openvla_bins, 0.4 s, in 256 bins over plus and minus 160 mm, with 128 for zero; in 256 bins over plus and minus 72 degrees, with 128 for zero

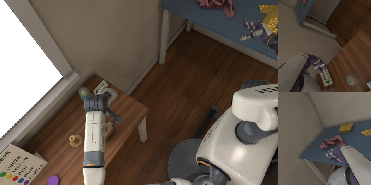R 531 -314 1012, -77 -11 63, 43 -82 37, 96, tips 15 -12 123, 21 106 124, 4 106 125, -13 107 122, -28 104 102. L -157 51 960, -33 35 88, -53 70 -48, 66, tips 15 -6 125, 24 -87 126, 6 -87 126, -10 -40 66, -21 -39 59. Base. Camera 1083, -5 -44 -90

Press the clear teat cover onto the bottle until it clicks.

128 128 128 128 128 128 255 128 128 128 128 128 128 128 128 128 128 128 128 128 128 128 137 124 156 133 108 106 176 128 128 128 128 128 128 128 128 128 128 128 128 128 128 128 128 128 128
